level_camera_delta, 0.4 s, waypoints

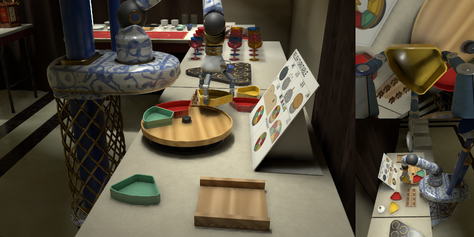R 118 458 1288, 0 100 0, -100 0 -6, 117, tips 0 -67 148, 59 33 147, -57 32 147. Base. Camera 574, -1 39 92, 100 2 0

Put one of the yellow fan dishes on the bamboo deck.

R471499472500526501485t500511501i480489501m518493501 B500500500
